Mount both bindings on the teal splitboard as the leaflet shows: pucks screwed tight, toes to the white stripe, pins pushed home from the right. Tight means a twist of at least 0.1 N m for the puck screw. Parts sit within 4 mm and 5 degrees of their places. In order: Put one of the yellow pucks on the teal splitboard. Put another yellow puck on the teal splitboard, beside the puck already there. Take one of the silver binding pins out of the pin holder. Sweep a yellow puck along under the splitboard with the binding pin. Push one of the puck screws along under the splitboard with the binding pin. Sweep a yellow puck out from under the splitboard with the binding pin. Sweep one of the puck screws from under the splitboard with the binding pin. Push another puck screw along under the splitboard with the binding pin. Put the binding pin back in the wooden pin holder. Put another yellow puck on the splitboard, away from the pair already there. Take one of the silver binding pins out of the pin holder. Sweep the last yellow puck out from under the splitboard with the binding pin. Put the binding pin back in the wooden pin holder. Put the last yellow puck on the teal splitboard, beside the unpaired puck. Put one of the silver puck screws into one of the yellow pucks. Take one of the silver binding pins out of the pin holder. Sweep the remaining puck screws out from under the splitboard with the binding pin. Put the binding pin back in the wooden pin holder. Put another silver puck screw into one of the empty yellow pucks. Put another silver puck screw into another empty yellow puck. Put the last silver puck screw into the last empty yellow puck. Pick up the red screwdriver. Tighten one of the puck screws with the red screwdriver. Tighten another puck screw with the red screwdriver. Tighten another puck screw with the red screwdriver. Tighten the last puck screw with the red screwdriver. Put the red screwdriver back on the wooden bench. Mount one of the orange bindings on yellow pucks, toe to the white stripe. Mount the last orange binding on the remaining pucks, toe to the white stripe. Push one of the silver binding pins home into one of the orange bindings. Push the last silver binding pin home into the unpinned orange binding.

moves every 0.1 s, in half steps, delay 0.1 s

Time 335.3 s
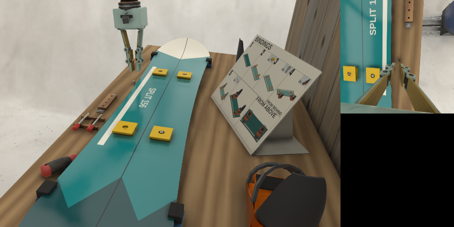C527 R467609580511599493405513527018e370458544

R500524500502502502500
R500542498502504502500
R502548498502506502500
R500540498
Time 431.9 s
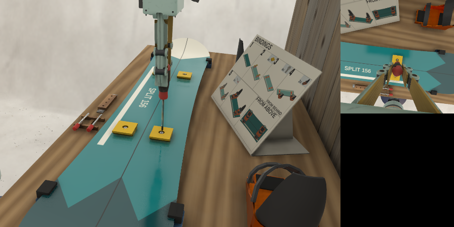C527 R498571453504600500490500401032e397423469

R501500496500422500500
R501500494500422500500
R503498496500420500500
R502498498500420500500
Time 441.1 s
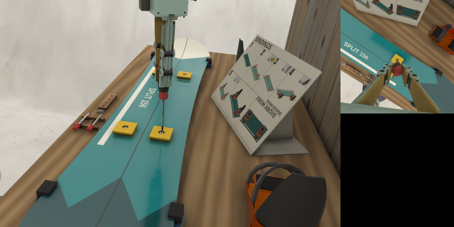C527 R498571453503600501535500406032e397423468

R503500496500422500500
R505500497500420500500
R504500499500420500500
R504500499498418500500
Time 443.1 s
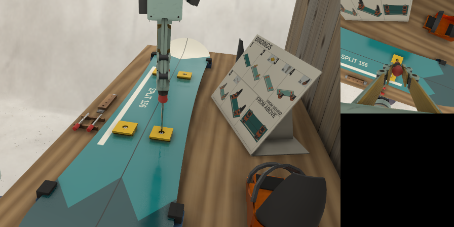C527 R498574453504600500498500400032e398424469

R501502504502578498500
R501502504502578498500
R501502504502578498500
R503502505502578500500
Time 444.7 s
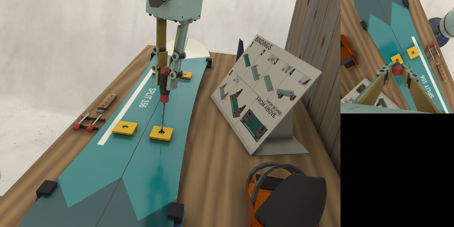C527 R501574454497600497434500575032e404427470

R502502498500534498500
R502502500
hold
hold
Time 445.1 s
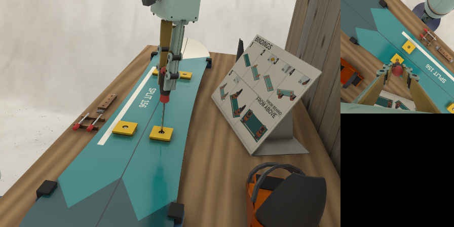C527 R501574454497600498460500592032e404427469

R500492500500488500500
R500484500500470500500
R498484502500446500500
R497494504500426500500
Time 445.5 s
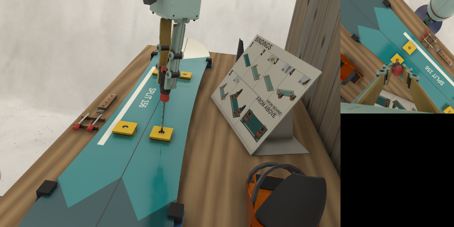C527 R501572454497600498451500587032e403427469

R497500504500416500500
R497498504500416500500
R496498501500418500500
R496500501500418500500
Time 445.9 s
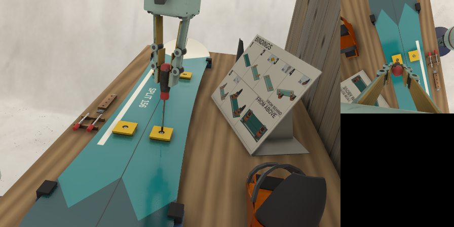C527 R500572455499600497411500545032e401425470

R496500499500418500500
R496500499500420500500
R496498499500420500500
R496498499500420500500
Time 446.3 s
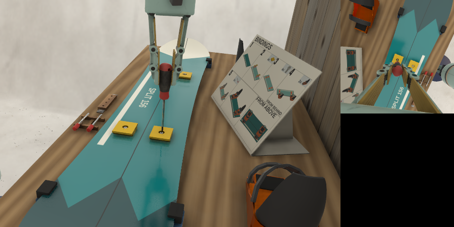C527 R499572455501600497401500486032e399424471

R496498497500420500500
R496500497500422500500
R496500497500422500500
R496500497498422500500
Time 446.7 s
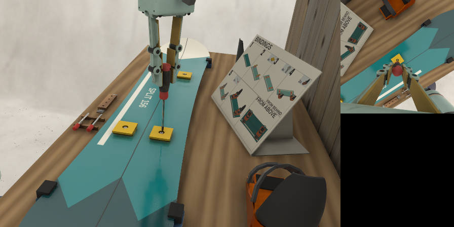C527 R499572454503600498426501433032e398423470

R499500496498422500500
R499500496500422500500
R499500496500422502500
R501500496500422500500
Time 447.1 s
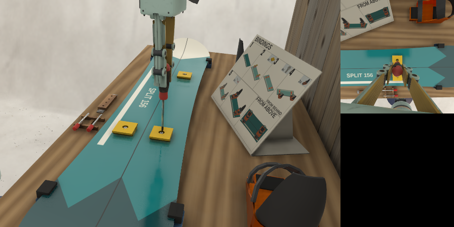C527 R498572454504600499475500403032e397423469

R501500496500422500500
R501498496500422500500
R501500496500428500500
R500510498500456500500
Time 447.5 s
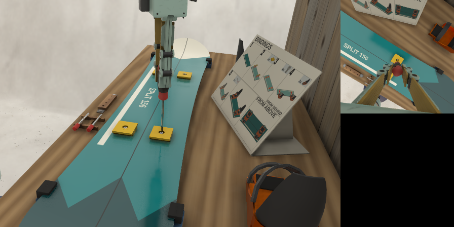C527 R498572453503600502539500408032e397423468

R500518500500490500500
R500514502500530500500
R499504504500562500500
R499502504500576500500
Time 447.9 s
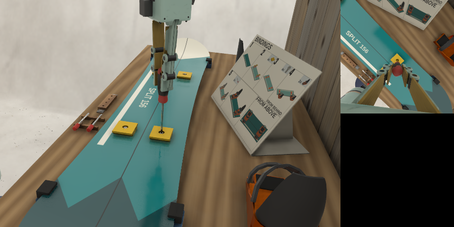C527 R498574452503600502542500409032e398424468

R499502504500578500500
R499502504502578500500
R499502504502578500500
R501502504500578500500
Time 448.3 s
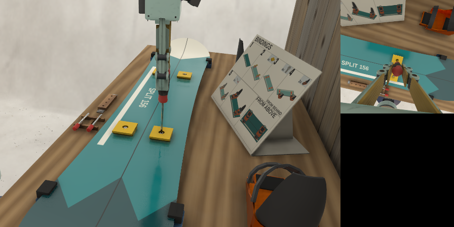C527 R498574453504600499486500401032e398424469

R501502504500578500500
R501502504502578500500
R504502503502578498500
R504502503502578500500
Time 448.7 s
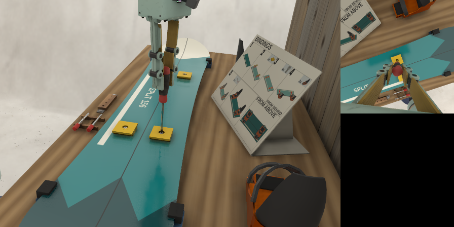C527 R498574454503600497434500425032e399424470

R506502503502580500500
R504502501502580498500
R502502500502574498500
R502502500502544498500
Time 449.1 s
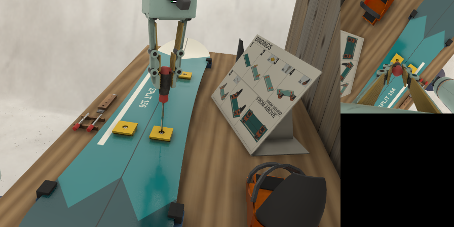C527 R499574455501600496403500475032e401425471

hold
R500502500500502498500
hold
hold
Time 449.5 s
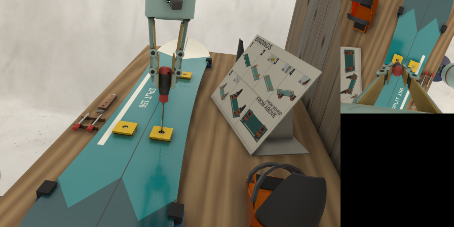C527 R499574455500600496400500494032e401425471

R502502500500506500500
R504502501500534500500
R504502499500564498500
R504504499502580498500
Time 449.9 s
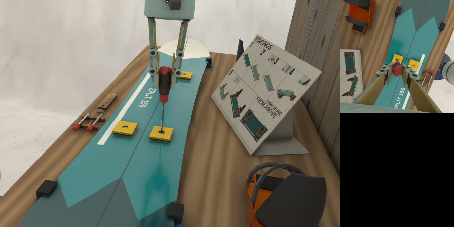C527 R499574455500600496400500504032e401425471

R504504499500584498500
R504504499500568498500
R500502498500538498500
hold
